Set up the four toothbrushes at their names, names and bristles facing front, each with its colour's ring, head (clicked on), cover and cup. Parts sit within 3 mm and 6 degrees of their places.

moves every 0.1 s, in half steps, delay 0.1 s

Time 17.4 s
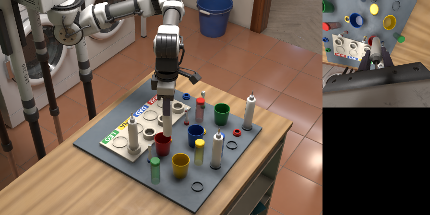C541 R502734516500600499489499401029e503687607

R440548583e497514581
R453554564
R469556541
R485542519
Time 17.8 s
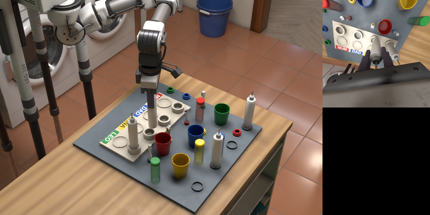C541 R491741531500600500488500401029e503689622

R495522507499500501500
hold
hold
hold
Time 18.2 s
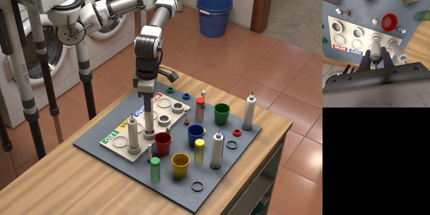C541 R489748535500600499488499401029e503692625

R500514500
R500526500
R500532500
R500528497
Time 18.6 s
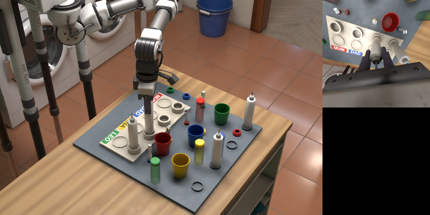C541 R489751535500600499488499401029e503693625

R500526500
R500522500
R500514500
hold
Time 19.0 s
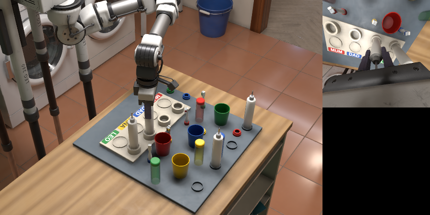C541 R489756535500600499488499401029e504696625

R500502500
hold
hold
R500502500500500500515
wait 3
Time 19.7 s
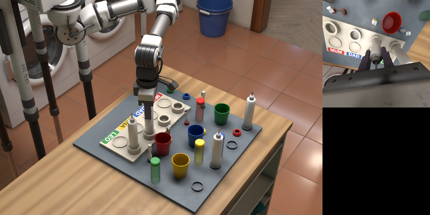C541 R489757535500600499488499401034e504696625

hold
hold
R500488500
R500468500
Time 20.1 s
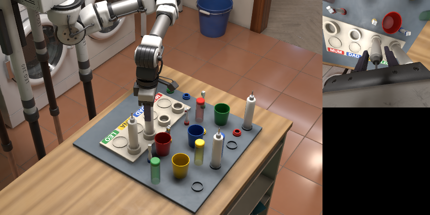C541 R489757535500600499488499401044e504696625

R500446500
R500428500
R503420500
R508416500500496500500
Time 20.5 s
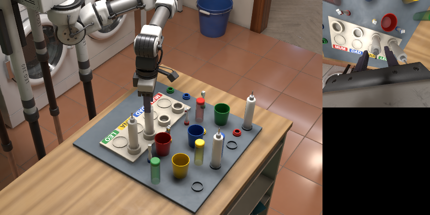C541 R489745535500600499488499401044e503692625

R525432504500490500500
R546464507500482500500
R562498509501474501500
R567524509501468501500
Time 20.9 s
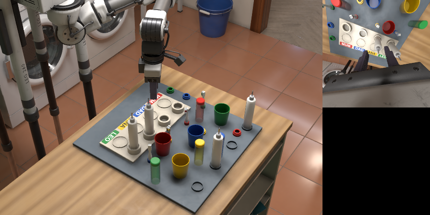C541 R495734536500600499496499400044e501686626

R565536509500464500500
R562542509501462499500
R559544509501462499500
R558548507499462499500
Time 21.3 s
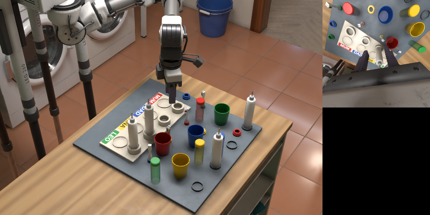C541 R508741538499600500522500402044e501688628

R556548509499460499500
R558548510500460500500
R556548509500462500500
R556548509500462500500
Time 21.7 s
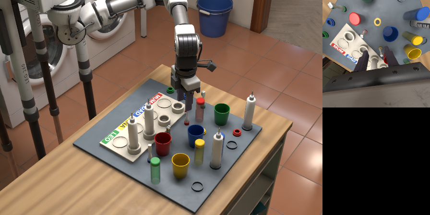C541 R518750539499600500544500410044e502692629

R552550507499462499500
R549556507500462500500
R541564506500462500500
R535576506501464499500
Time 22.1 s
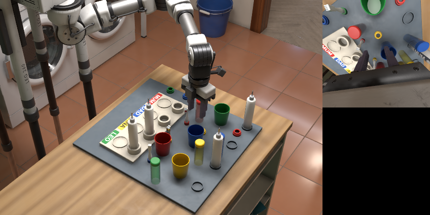C541 R530762541499600499569500427044e504697628

R524576503500472497500
R514568501499484499500
R506546500
R501522501500498500500
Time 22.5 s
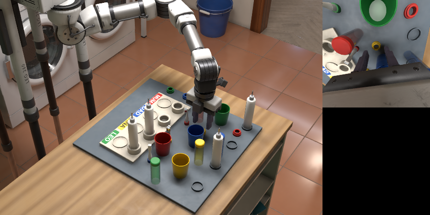C541 R534776541499600499580500440044e505704627

R500504500
hold
hold
R501514501500500500497
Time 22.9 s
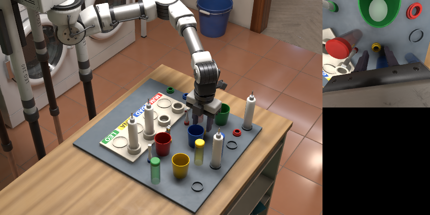C541 R534777541500600499580500441044e505705627

R501528501
R500536500
R500530500
R500516500
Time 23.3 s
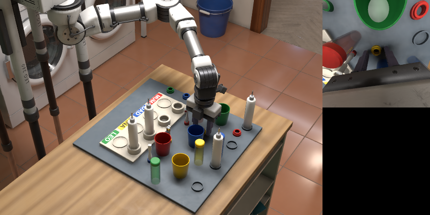C541 R534783541499600499580500441042e506708626

hold
R500500500
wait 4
R500500500500500500483
hold
hold
hold
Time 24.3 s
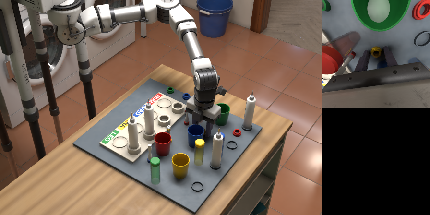C541 R534784542500600499580500441036e506709626

hold
hold
R500488500
R500464500
R497434500
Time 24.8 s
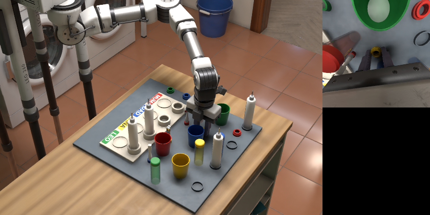C541 R534783542499600499580500441029e506708626

R492408500
R479396497
R459396494
R441404491
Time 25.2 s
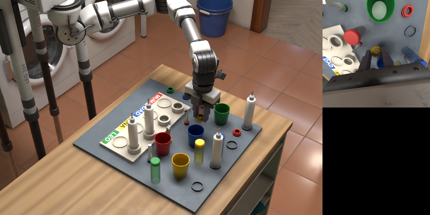C541 R533767541500600499580500441029e504700628

R428412489
R419418487
R413426487
R407432486e490472498
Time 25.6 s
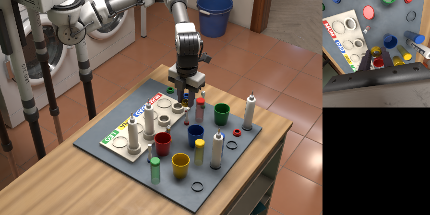C541 R517747539500600499580500440029e501689629

R404436486e499490493
R404446486e498488489
R407460486e495478486
R426484489
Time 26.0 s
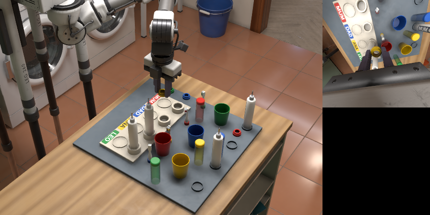C541 R498735537500600500580500440029e500684628

R451508493
R475522496
R490516498
hold
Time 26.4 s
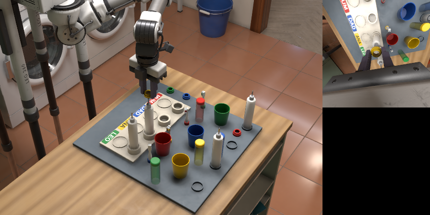C541 R489736535499600500580500440029e499682625

hold
R500520500
R501538499
R501544499
R500536500
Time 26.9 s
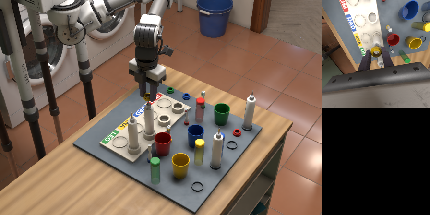C541 R488740535499600500580500440029e500684625

R499530501
R500526500
R501522501
R500522500
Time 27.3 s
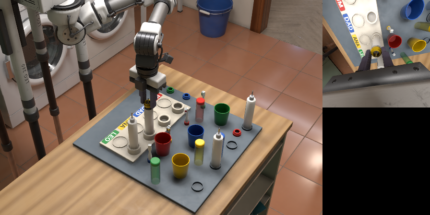C541 R488746535499600500580500440029e501687625

R500514500
R500504500
hold
hold
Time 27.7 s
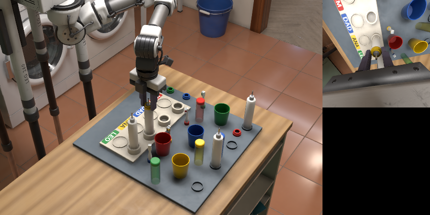C541 R489748535500600499580500440029e502688625

R500502500500500500512
hold
hold
hold
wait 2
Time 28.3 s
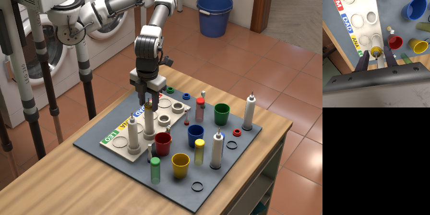C541 R489748535500600499580500440041e502688625

R500488500
R500468500
R504444499499502501500
R509426498497504503500
R517430495497506503500
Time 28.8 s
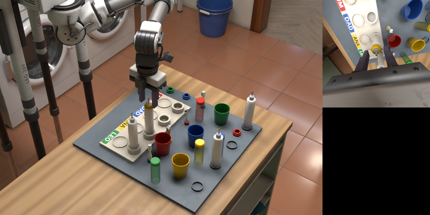C541 R489743535499600499580500440041e501686626

R530450492496506504500
R543488488496508504500
R555526486494510505500
R555562486493512507500
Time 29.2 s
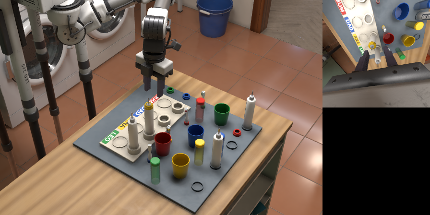C541 R494732534497600496577500437041e500685626

R547584487493512507500
R535594491493512507500
R520596493493510507500
R510586496493508504500
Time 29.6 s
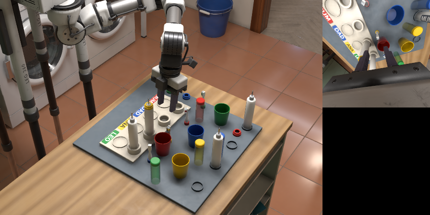C541 R503745531492599492572501431041e504696626

R504570499
R500544500499502501500
R500520500
hold
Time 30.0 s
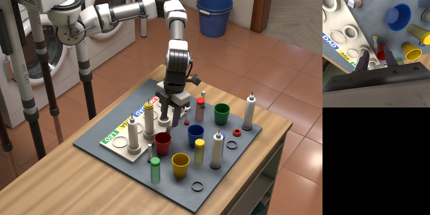C541 R505762531489599489569500428041e505705627

hold
hold
hold
R500520500500500500487
R500538500
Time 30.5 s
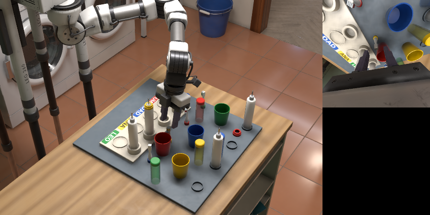C541 R505762531488599489569500428041e505706627

R499546499
R500538500
R500522500
hold
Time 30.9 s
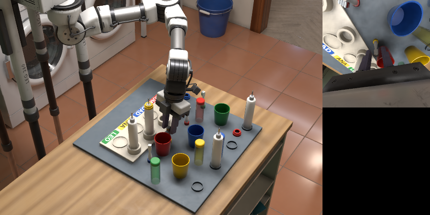C541 R505771530488599489569500428028e506709627

hold
R500500500
hold
hold
hold
R500500500500498500472
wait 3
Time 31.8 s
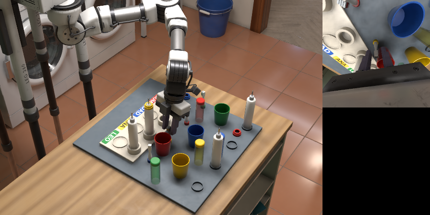C541 R505771530488599489570500428028e506710627

hold
hold
R500488500
R500468500
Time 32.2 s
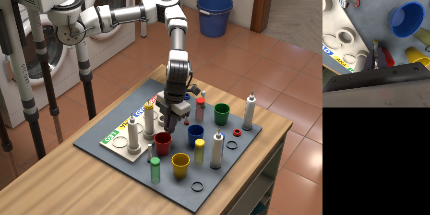C541 R505771530488599489570500428010e506710627

R497442500500504500500
R493424501500510500500
R489416502500518500500
R487420504500528500500
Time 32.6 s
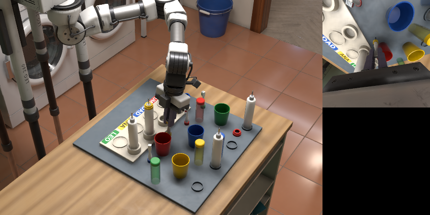C541 R505761531488599489568500426010e505705627

R487428504500536500500
R487436504500540500500
R486440505500540500500
R486442505500540500500
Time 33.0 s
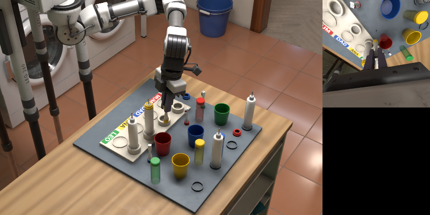C541 R502746531487599492549499413010e504699626

R484442503500540500500
R486442502500538500500
R487442504500538500500
R486444505501540501500e495472486
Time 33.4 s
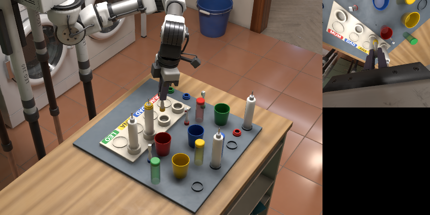C541 R499734532485599495523499403010e504695624

R486444505501540501500e489456488
R486442505501540499500e486450488
R486442505500538500500
R483444505500538500500
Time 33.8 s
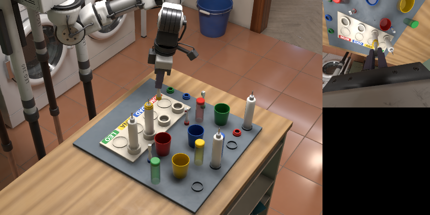C541 R496723533485599500496499400010e502688621

R483444505500538500500
R481444506500540500500
R478458506500538500500
R477480504500534500500e496488493
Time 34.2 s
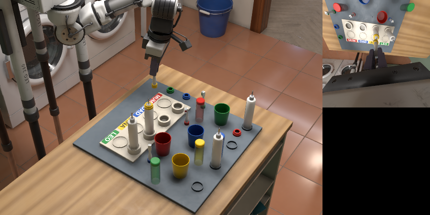C541 R493711534485599504469499405010e501684617

R478516506500532500500e494486503
R484550503500534500500e501504507
R493570504500530500500e510526508
R499570501501518501500
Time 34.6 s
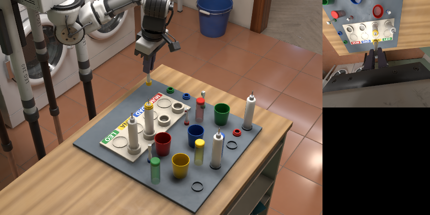C541 R489713535487599507447499415010e501682617

R499550501500508500500
hold
R500504500
hold
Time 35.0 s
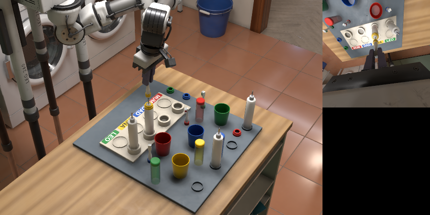C541 R488723535488599508440499420010e503688618

hold
R500514500
R500526500
R500532500
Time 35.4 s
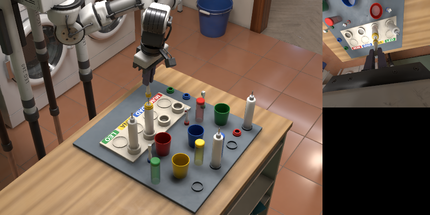C541 R488724535488599508440499420010e503688618

R500528500
R500528500e500502506
R500530500e497494508
R500532500e495490507
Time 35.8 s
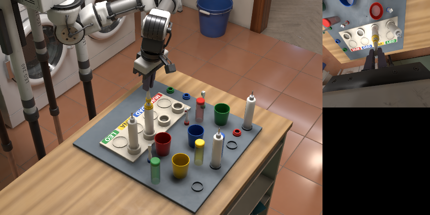C541 R488729536488599508440499420010e504690619

R500536500e497494505
R501532501e498498504
hold
R503516500
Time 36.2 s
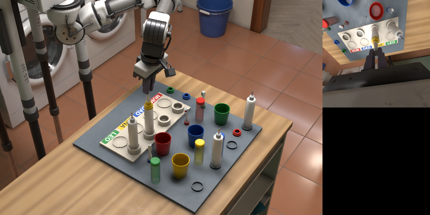C541 R488732536488599508440499420010e503687620

R501508499
R501504499
R500502500
hold
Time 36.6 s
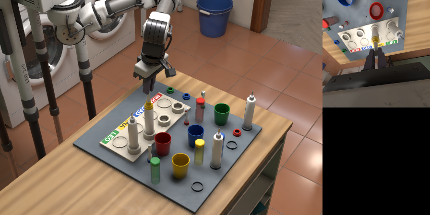C541 R488732535488599508440499420010e502687620

hold
R500494500
R500490500
R500490500
hold
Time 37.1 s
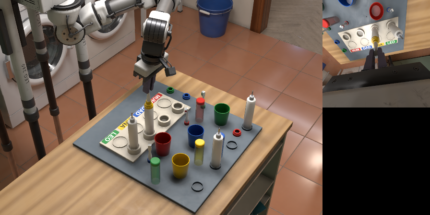C541 R488731535488599508440499420010e502687620

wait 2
R500504500
R500508500
R500508500
R500504500
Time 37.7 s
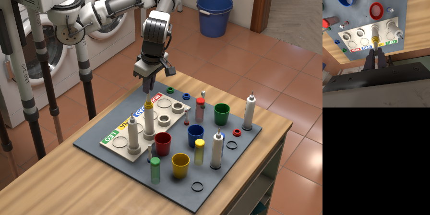C541 R488731535488599508440499420010e502687620

R500502500
hold
hold
R501500501500500500534
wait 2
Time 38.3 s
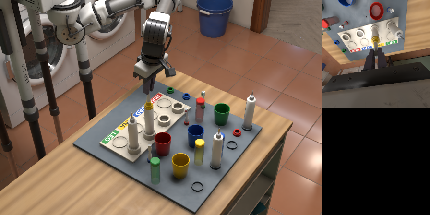C541 R488732535488599508440499420010e502687620

hold
hold
hold
hold
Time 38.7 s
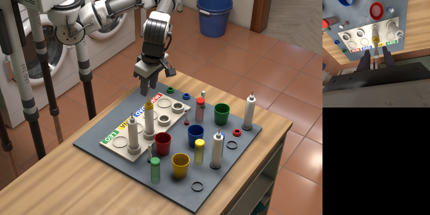C541 R488732536488599508440499420042e502687620

hold
R500488500
R500466500
R507446493500496500500
R522434486500488500500
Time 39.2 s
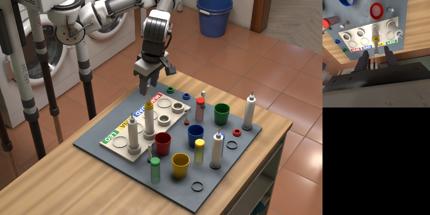C541 R489729536488599508440499420044e502686620

R541444474499478499500
R556464466497468497500
R561488464499462496500e494482473
R561502464499460496500
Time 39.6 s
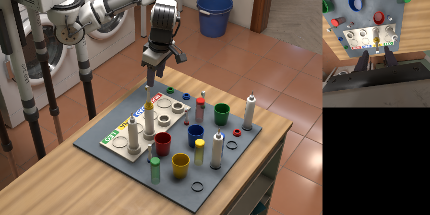C541 R494719532487599506449499414044e501681616

R559510464497458494500
R559514464497458494500
R557518465499458493500
R557520465499460493500
